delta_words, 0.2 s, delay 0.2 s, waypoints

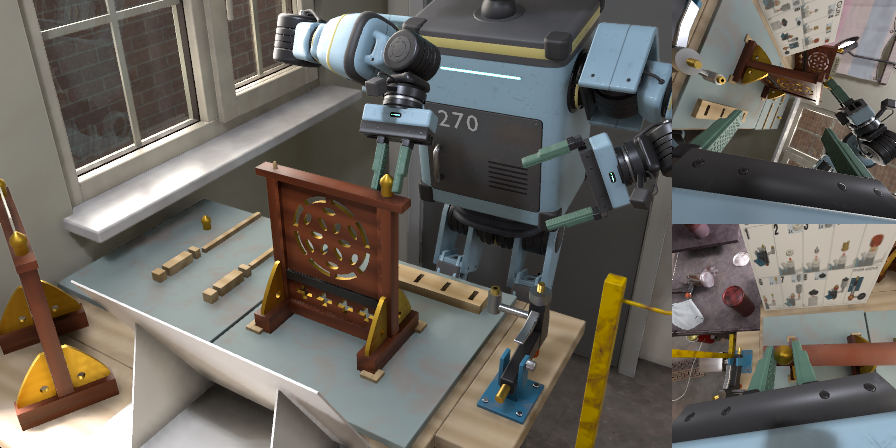R 60 477 976, -23 82 -52, -91 0 41, 23. L 310 511 989, -90 40 15, -39 -92 7, 110. Base. Camera 824, -2 49 87, 100 5 0

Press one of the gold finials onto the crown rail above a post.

R down 4 close 23 L right 0 tipaway 0 B500500500
